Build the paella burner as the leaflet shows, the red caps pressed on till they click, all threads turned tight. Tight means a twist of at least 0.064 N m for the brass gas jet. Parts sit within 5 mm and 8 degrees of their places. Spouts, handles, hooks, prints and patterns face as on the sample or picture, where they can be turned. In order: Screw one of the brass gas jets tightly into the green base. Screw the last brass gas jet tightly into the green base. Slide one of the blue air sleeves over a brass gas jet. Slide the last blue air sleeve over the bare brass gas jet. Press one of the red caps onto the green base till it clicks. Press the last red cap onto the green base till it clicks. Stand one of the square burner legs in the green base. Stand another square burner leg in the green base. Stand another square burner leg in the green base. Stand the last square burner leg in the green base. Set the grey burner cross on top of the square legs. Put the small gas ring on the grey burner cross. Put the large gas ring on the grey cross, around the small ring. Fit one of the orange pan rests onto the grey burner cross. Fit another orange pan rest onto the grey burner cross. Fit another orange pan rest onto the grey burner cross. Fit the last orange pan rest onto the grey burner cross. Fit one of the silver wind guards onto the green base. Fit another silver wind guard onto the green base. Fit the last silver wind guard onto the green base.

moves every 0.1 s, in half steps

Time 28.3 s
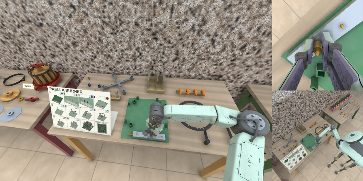C546 R523683333500600500439500579015e611614312

R497502505500590500500
R497502505500592500500
R499502506500594500500e496488499
R499502506502594500500e499510504
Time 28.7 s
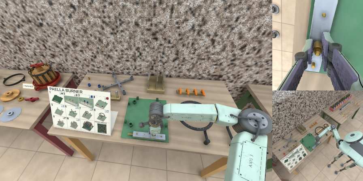C546 R523683333500600499502501600015e609610311

R501502506502594500500
R501502506500592502500
R501502506500592502500e504504499
R503502506502592500500e505516503
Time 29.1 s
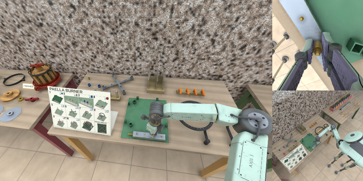C546 R523683334500600499564500576015e610610311

R503502506502592500500
R503502504500594500500
R505502503500594500500e504506499
R505502503502592500500
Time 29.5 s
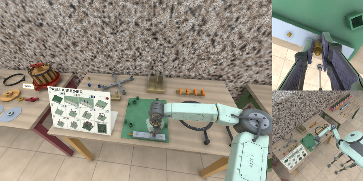C546 R524683335500600499596500527015e610611310

R504502501502592500500e503494495
R504502501500592500500e502504500
R504502501500594500500e506514501
R504502499500594500500
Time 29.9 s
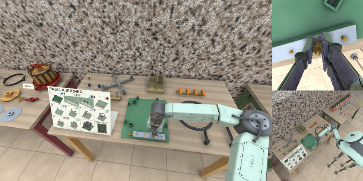C546 R525683335500600499592500461015e611611310

R504502499500594500500e499486494
R504502499500592500500e504506499
R504502497500592500500e504510501
R502502498500586500500
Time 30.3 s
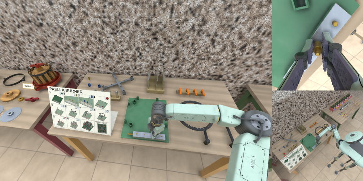C546 R525683334499600500539500408015e612611310

R502502500500556500500
hold
hold
hold
